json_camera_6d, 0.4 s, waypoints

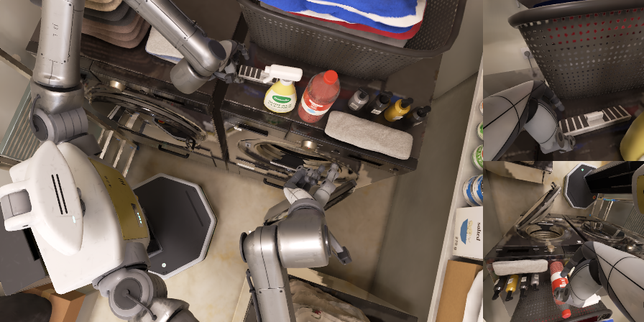R 183 19 738, 61 -66 43, -50 11 86, 12, tips 15 31 134, 16 71 136, 7 47 81, -11 43 71. L 7 -273 1003, 47 19 86, -17 98 -12, 36, tips 13 -15 134, 16 -86 135, 7 -47 80, -11 -44 71. Camera 2136, 0 -19 -98
{"right": {"position": [0.183, 0.019, 0.738], "rotation": [0.617, 0.740, 0.266, -0.498, 0.106, 0.861], "gripper": 0.012, "thumb": [0.015, 0.031, 0.134], "index": [0.016, 0.071, 0.136], "middle": [0.007, 0.047, 0.081], "ring": [-0.011, 0.043, 0.071]}, "left": {"position": [0.007, -0.273, 1.003], "rotation": [0.864, 0.090, -0.495, -0.173, 0.977, -0.124], "gripper": 0.036, "thumb": [0.013, -0.015, 0.134], "index": [0.016, -0.086, 0.135], "middle": [0.007, -0.047, 0.080], "ring": [-0.011, -0.044, 0.071]}}

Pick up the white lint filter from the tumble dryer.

{"right": {"position": [0.183, 0.019, 0.738], "rotation": [0.617, 0.740, 0.266, -0.498, 0.106, 0.860], "gripper": 0.012, "thumb": [0.015, 0.031, 0.134], "index": [0.017, 0.071, 0.135], "middle": [0.007, 0.047, 0.081], "ring": [-0.011, 0.043, 0.071]}, "left": {"position": [0.019, -0.266, 1.029], "rotation": [0.863, 0.093, -0.496, -0.182, 0.974, -0.133], "gripper": 0.036, "thumb": [0.012, -0.015, 0.134], "index": [0.016, -0.086, 0.135], "middle": [0.007, -0.047, 0.080], "ring": [-0.011, -0.044, 0.071]}}
